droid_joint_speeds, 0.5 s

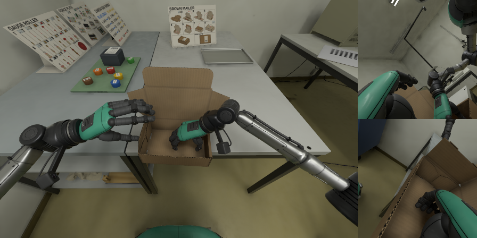R joints 51 39 -50 112 71 -71 -31, 443 -30 737, 1 0 -100, 10 99 0, 66, tips 15 7 124, 21 88 125, 4 88 125, -13 90 122, -28 92 108. L joints 1 49 2 127 135 -49 -85, 407 100 905, 28 -81 -52, -3 53 -85, 93, tips 16 5 124, 21 -103 125, 4 -105 126, -12 -105 122, -28 -103 103. Torso joints 152. Base. Head 0 34. Camera 193 0 1187, 66 0 -75, 0 -100 0

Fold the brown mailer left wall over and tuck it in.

[0.00, 0.00, 0.00, 0.00, 0.00, 0.00, 0.00, 0.29, 0.000, 0.000, 0.000, 0.000, 0.000, 0.000, 0.000, 0.000, 0.000, 0.000, 0.000, 0.000, 0.000, 0.000, 0.000, -0.16, 0.01, 0.34, -0.31, 0.22, -0.44, -0.16, 0.35, 0.000, 0.001, -0.001, 0.000, 0.036, 0.000, 0.000, 0.039, 0.000, 0.000, 0.035, 0.000, 0.001, 0.031, 0.009, 0.000, 0.000, 0.000, 0.000, 0.00, 0.00]
